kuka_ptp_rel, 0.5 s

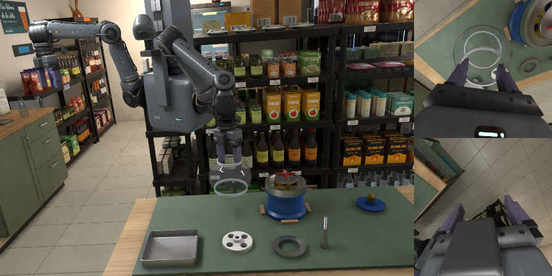R joints 167 -2 145 81 85 81 -129, 428 -346 509, 0 0 -100, 0 -100 0, 94. L joints 148 -16 119 133 44 35 144, 302 440 230, -1 1 -100, 16 99 1, 62. Torso joints 755. Base. Camera 1256 967 716, -79 -51 -34, -52 85 -7

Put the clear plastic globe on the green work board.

R: PTP_REL {A1 -0.03, A2 -0.06, A3 -0.10, A4 0.02, A5 0.02, A6 -0.07, A7 -0.06}
L: PTP_REL {A1 -10.89, A2 5.12, A3 6.25, A4 1.11, A5 -1.85, A6 -15.32, A7 0.28}
L: GRIP(67.3)
